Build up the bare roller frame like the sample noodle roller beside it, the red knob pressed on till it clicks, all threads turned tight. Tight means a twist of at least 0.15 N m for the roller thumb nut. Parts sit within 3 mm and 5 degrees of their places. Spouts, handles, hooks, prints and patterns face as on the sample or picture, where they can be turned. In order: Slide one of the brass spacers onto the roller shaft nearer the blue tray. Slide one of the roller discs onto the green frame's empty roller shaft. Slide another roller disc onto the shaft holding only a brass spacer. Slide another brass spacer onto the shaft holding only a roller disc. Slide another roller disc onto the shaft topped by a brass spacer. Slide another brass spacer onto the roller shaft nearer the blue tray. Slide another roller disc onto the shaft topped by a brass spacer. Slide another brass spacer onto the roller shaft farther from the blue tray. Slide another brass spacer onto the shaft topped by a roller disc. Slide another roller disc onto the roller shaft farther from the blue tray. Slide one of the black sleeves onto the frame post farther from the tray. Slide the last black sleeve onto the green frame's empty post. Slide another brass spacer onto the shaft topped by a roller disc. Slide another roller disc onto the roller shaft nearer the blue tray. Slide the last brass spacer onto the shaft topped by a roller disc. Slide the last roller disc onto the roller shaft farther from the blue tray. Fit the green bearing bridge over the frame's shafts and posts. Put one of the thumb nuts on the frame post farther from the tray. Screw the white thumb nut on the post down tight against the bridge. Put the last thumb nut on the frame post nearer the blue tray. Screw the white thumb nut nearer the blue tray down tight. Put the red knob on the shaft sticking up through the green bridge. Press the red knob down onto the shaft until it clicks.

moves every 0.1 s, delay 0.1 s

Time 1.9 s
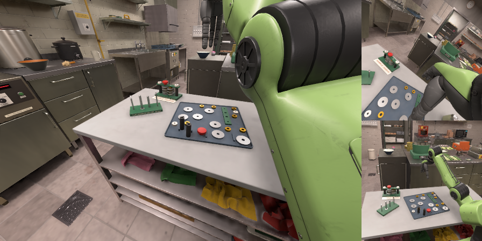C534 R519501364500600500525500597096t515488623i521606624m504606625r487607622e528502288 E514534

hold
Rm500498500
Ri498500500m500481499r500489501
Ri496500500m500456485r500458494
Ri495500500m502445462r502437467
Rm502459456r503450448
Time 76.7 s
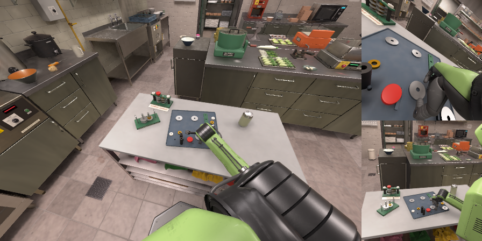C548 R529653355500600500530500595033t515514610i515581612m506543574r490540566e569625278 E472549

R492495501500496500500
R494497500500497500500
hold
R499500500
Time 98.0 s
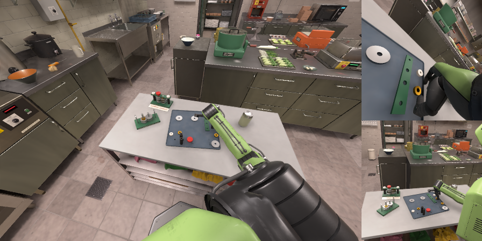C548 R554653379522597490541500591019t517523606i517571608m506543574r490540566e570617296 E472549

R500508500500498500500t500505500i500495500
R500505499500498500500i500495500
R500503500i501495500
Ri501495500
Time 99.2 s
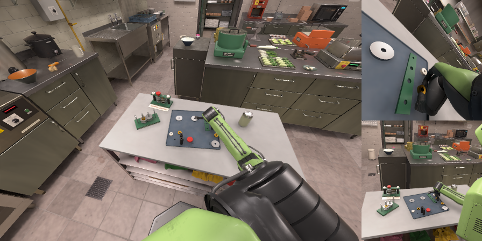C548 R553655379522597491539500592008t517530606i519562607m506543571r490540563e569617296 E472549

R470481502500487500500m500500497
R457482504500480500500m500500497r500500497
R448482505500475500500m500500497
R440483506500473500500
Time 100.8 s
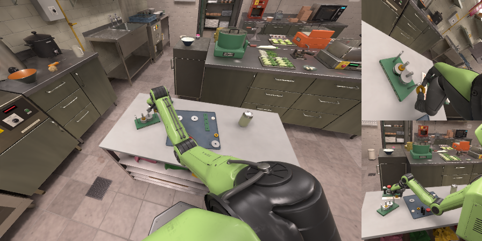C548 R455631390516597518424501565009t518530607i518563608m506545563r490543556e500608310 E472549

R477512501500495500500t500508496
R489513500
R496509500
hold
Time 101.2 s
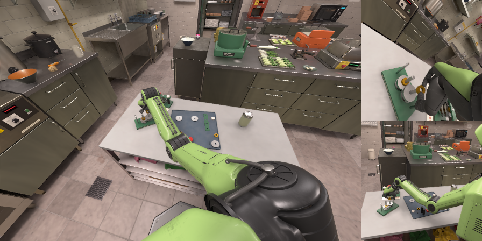C548 R446636391515597519420501560009t518530607i518562608m506545562r490543556e497606310 E472549

hold
hold
hold
R500500500500501501500
R500500500499502501500
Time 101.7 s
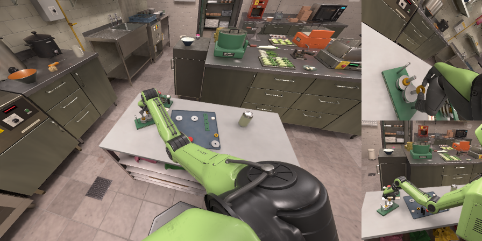C548 R446636391514597519420500560009t518530607i518562608m506545562r490543556e497606310 E472549

R500500500499502501500
R500500500499502501500
R500500500499502501500
R500499500499502501500
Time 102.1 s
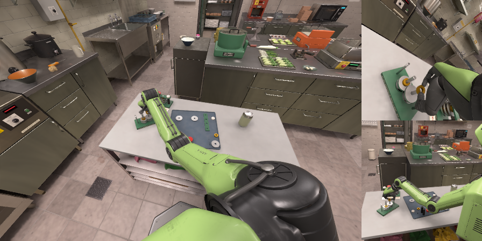C548 R446636391513598517422500563009t518530607i518562608m506545562r490543556e497606310 E472549

R500499500499502501500
R500500500499502501500
hold
R500500500499502500500
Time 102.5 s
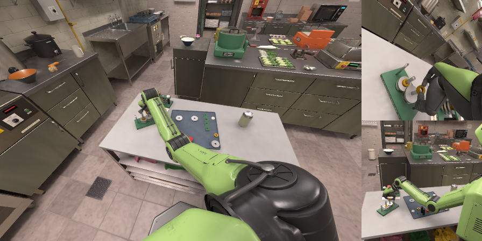C548 R446636391512598515424500565009t518530607i518562608m506545562r490543556e497606310 E472549

R500500500499502501500
R500500500499502501500
R501500500499502501500
R501499500499502501500
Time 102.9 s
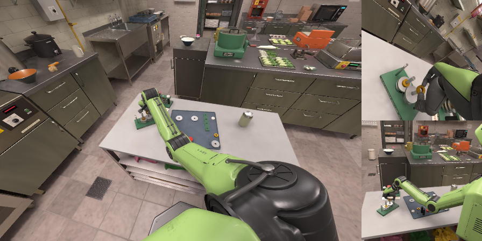C548 R446636391511598513426500567009t518530607i518562608m506545562r490543556e497606311 E472549

R500500500499502501500
R500500500499502501500
R500500500499502501500
R500500500499502501500
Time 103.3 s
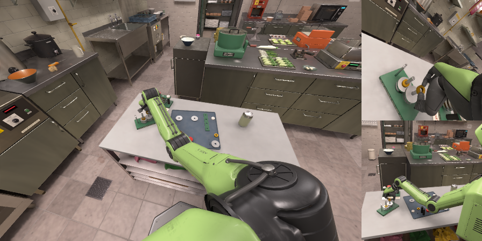C548 R446636391510599511428500569009t518530607i518562608m506545562r490543556e498606311 E472549

R500500500499502501500
R500500500499502501500
R500500500499502501500
R500500500499502501500
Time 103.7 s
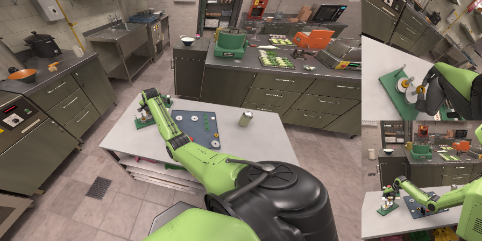C548 R446636391509599509430500572009t518530607i518562608m506545562r490543556e498606311 E472549

R500500500498502501500
R500500500498503501500
R500500500499503501500
R500500499499502501500
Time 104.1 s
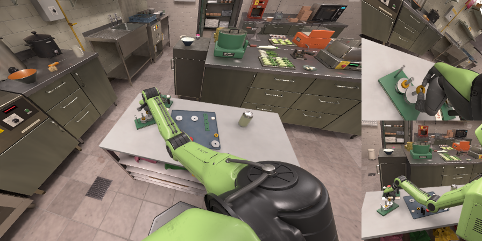C548 R446636391508599507433500574009t518530607i518562608m506545562r490543556e498605311 E472549

R500500499499502501500
R500500500499503502500
R501500500499503502500
R501500500499502501500
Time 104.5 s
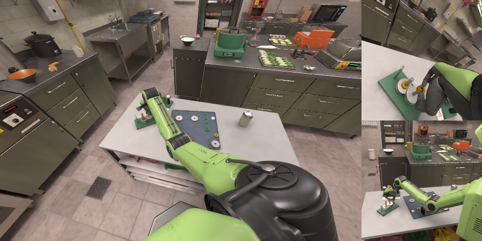C548 R446637391506600505436500577009t518530607i518562608m506545562r490543556e498606311 E472549

R500501500499502501500
R500501500499502501500
R500501500499502501500
R500501500
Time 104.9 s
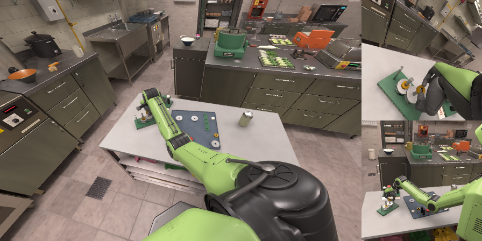C548 R446637391504600503438500579009t518530607i518562608m506545562r490543556e498606311 E472549

R500503500
R500505500
R500506500
R500506500
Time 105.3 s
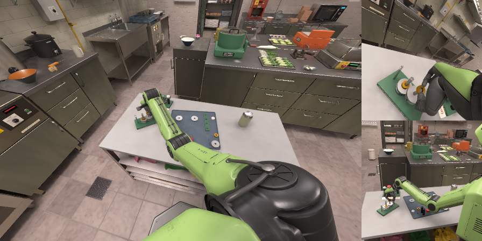C548 R446638391504600503439500579009t517530607i518563608m506545562r490543556e498606311 E472549

R500506499
R500507499500501500500
R500508499
R500506499500500500500
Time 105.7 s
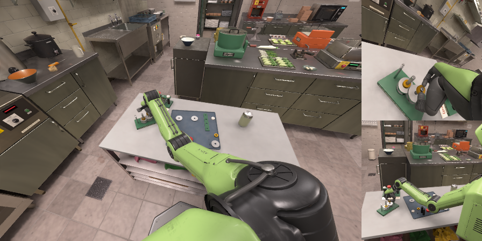C548 R446641391504600503439500579009t517530606i518563608m506545562r490543556e499606310 E472549

R500505499
R500504499t500504498i501495498
Rt500499500i500499500
Rt500498500i500501500
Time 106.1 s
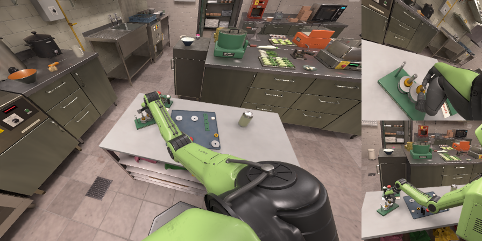C548 R446643391504600503439500579009t517530606i518563608m506545562r490543556e499607310 E472549

Rt500497500i500503500
R500500500t500496500i500504499
Rt499496500i499505499m500499503r500499502
Rt500497500m500499506r500499505
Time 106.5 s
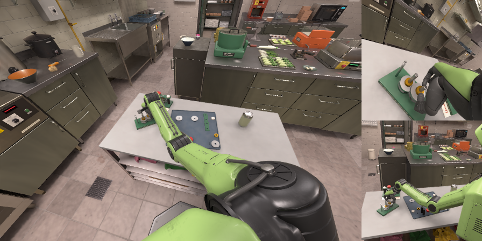C548 R446643391504600503439500579014t517527606i518566608m506545563r490543556e499607310 E472549

Rt500499500r500497506
Rm500500506r500498506
Ri500499500m500500505r500499505
Rm500499505
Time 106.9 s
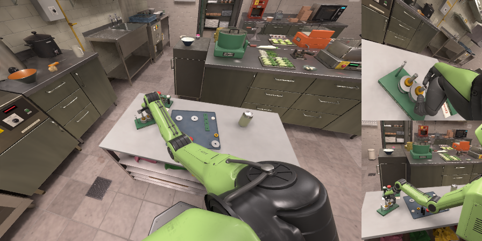C548 R446643391504600503439500579017t517525606i517569608m506544570r490540563e499607310 E472549

hold
Rr500500501
R500497500
R500491500
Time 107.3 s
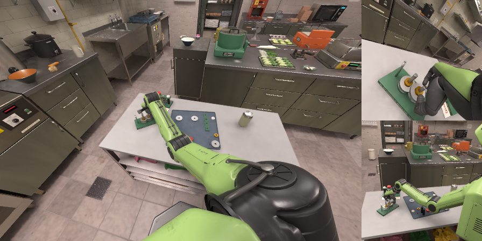C548 R446642391504600503439500579016t517525606i517568608m506543574r490540566e499607311 E472549

R503482500500501500500
R507473500500502501500
R520474501499507501500t499493500i499509500
R539484502498515503500t498487505i498513505
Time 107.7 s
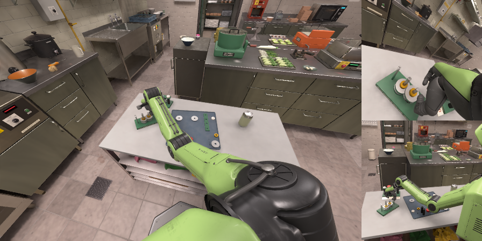C548 R450633391503600502443500582018t517524606i517570608m506543574r490540566e500606312 E472549

R554498503498521504500
R560510504498524504500i499505503
R559518504498524504500
R556524503498523504500
